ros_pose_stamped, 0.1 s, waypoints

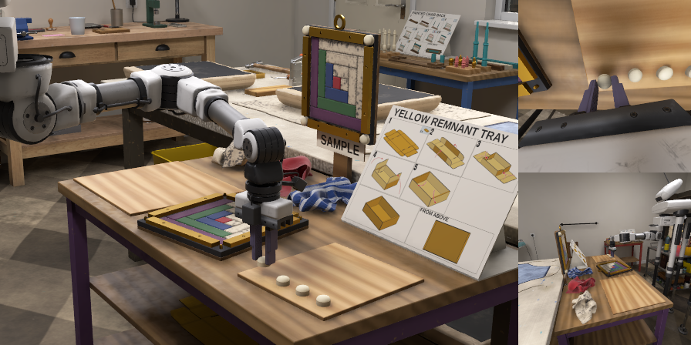R 680 -163 47, 1 1 -100, 54 -84 0, 25. Base. Camera 297 -1573 642, 25 93 -28, 97 -25 0
pose: {position: {x: 0.6798, y: -0.1632, z: 0.0474}, orientation: {x: -0.959, y: -0.282, z: -0.005, w: 0.002}}
gripper: {position: 0.0247}
base: {forward: 0.0000, left: 0.0000, turn_left: 0.000}

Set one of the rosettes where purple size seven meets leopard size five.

pose: {position: {x: 0.6775, y: -0.1520, z: 0.0591}, orientation: {x: -0.959, y: -0.282, z: -0.005, w: 0.002}}
gripper: {position: 0.0000}
base: {forward: 0.0001, left: -0.0003, turn_left: -0.001}
